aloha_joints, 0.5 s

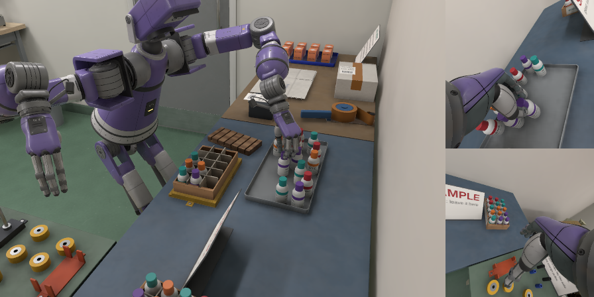R joints 124 112 -66 115 -100 86 -150, 330 -540 274, 0 0 -100, 86 -50 0, 96, tips 15 -12 123, 21 106 124, 4 106 125, -13 107 122. L joints 136 35 -122 100 69 -39 54, 586 84 92, 0 0 -100, -91 42 0, 20, tips 15 -28 124, 24 -62 126, 6 -64 125, -10 -40 66. Torso joints 407. Base. Camera 1017 -839 741, -51 68 -53, 81 59 -2
[2.373, 0.615, -2.137, 1.743, 1.211, -0.673, 0.936, 0.21, 0.015, -0.028, 0.124, 0.024, -0.062, 0.126, 0.006, -0.064, 0.125, -0.010, -0.040, 0.066, 2.172, 1.953, -1.160, 1.999, -1.739, 1.504, -2.610, 1.00, 0.015, -0.012, 0.123, 0.021, 0.106, 0.124, 0.004, 0.106, 0.125, -0.013, 0.107, 0.122, 0.407, 0.000, 0.000, 0.000]

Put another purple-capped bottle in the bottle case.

[2.371, 0.616, -2.135, 1.744, 1.208, -0.675, 0.937, 0.02, 0.016, -0.042, 0.121, 0.022, -0.053, 0.123, 0.006, -0.057, 0.123, -0.010, -0.040, 0.063, 2.173, 1.953, -1.160, 1.999, -1.739, 1.504, -2.610, 1.00, 0.015, -0.012, 0.123, 0.021, 0.106, 0.124, 0.004, 0.106, 0.125, -0.013, 0.107, 0.122, 0.407, 0.000, 0.000, 0.000]
